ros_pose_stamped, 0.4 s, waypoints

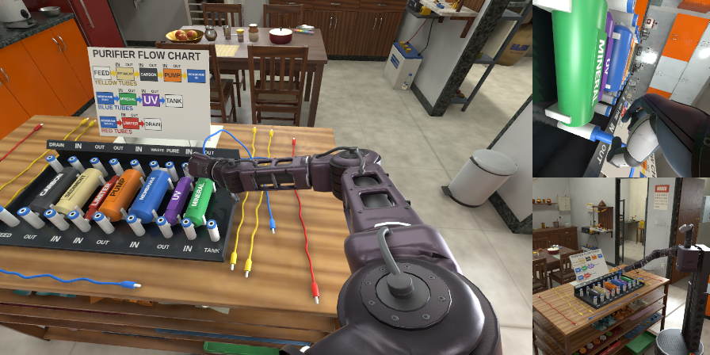R 644 -264 116, 74 -47 -48, 57 82 8, 15, tips 14 20 91, 14 59 91, 6 36 62, -9 34 55, -18 33 50. Base. Head -41 46. Camera 112 -56 615, 53 -45 -72, -65 -76 0
pose: {position: {x: 0.6437, y: -0.2642, z: 0.1163}, orientation: {x: 0.277, y: 0.814, z: -0.119, w: 0.497}}
gripper: {position: 0.0154}
thumb: {thumb_x: 0.0138, thumb_y: 0.0197, thumb_z: 0.0907}
index: {index_x: 0.0141, index_y: 0.0591, index_z: 0.0913}
middle: {middle_x: 0.0055, middle_y: 0.0363, middle_z: 0.0624}
ring: {ring_x: -0.0085, ring_y: 0.0342, ring_z: 0.0551}
little: {little_x: -0.0183, little_y: 0.0328, little_z: 0.0501}
base: {forward: 0.0000, left: 0.0000, turn_left: 0.000}
head: {pan: -0.710, tilt: 0.798}

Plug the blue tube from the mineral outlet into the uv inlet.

pose: {position: {x: 0.6083, y: -0.2397, z: 0.2091}, orientation: {x: 0.284, y: 0.863, z: -0.021, w: 0.418}}
gripper: {position: 0.0155}
thumb: {thumb_x: 0.0136, thumb_y: 0.0192, thumb_z: 0.0903}
index: {index_x: 0.0141, index_y: 0.0590, index_z: 0.0913}
middle: {middle_x: 0.0055, middle_y: 0.0363, middle_z: 0.0625}
ring: {ring_x: -0.0086, ring_y: 0.0344, ring_z: 0.0551}
little: {little_x: -0.0181, little_y: 0.0328, little_z: 0.0504}
base: {forward: 0.0001, left: 0.0001, turn_left: 0.000}
